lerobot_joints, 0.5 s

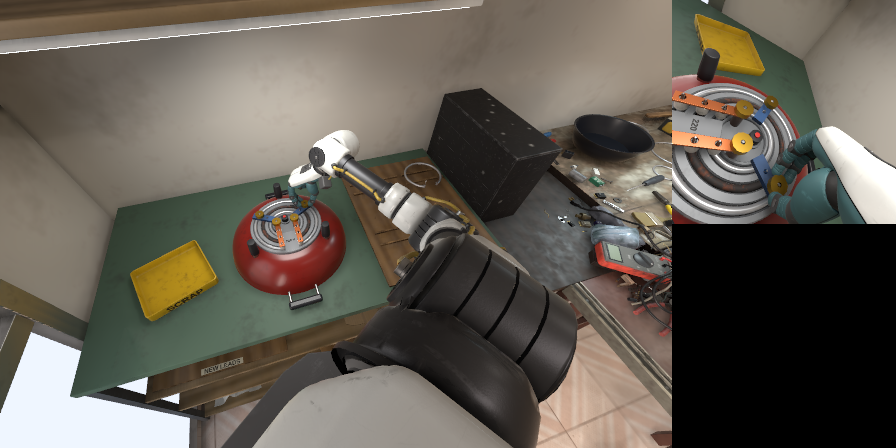R joints 10 48 90 65 -68 -30, 469 -450 131, 0 -1 -100, 88 48 0, 16, tips 15 32 124, 25 62 125, 6 62 125, -10 42 56, -22 42 51. Torso joints 455. Base. Head -51 51. Camera 38 -66 732, 40 -49 -78, -78 -63 0
{"j1.pos": 10.2, "j2.pos": 47.6, "j3.pos": 90.2, "j4.pos": 64.9, "j5.pos": -67.8, "j6.pos": -30.4, "grip.pos": 16, "thumb_x.pos": 15.1, "thumb_y.pos": 31.8, "thumb_z.pos": 124.4, "index_x.pos": 24.6, "index_y.pos": 62.3, "index_z.pos": 125.1, "middle_x.pos": 5.9, "middle_y.pos": 62.4, "middle_z.pos": 125.1, "ring_x.pos": -10.4, "ring_y.pos": 42.4, "ring_z.pos": 56.2, "little_x.pos": -21.9, "little_y.pos": 41.8, "little_z.pos": 51.2, "t1.pos": 455.0, "forward.pos": 0.0, "left.pos": 0.0, "turn_left.pos": 0.0, "pan.pos": -51.0, "tilt.pos": 50.9}

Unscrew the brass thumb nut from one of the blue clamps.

{"j1.pos": 37.1, "j2.pos": 38.2, "j3.pos": 58.0, "j4.pos": 67.3, "j5.pos": -102.3, "j6.pos": -89.8, "grip.pos": 1, "thumb_x.pos": 15.7, "thumb_y.pos": 48.8, "thumb_z.pos": 119.3, "index_x.pos": 22.8, "index_y.pos": 54.6, "index_z.pos": 122.7, "middle_x.pos": 5.9, "middle_y.pos": 55.3, "middle_z.pos": 122.3, "ring_x.pos": -10.7, "ring_y.pos": 42.7, "ring_z.pos": 55.8, "little_x.pos": -21.4, "little_y.pos": 41.3, "little_z.pos": 51.6, "t1.pos": 455.0, "forward.pos": -0.1, "left.pos": 0.0, "turn_left.pos": 0.0, "pan.pos": -51.0, "tilt.pos": 50.9}
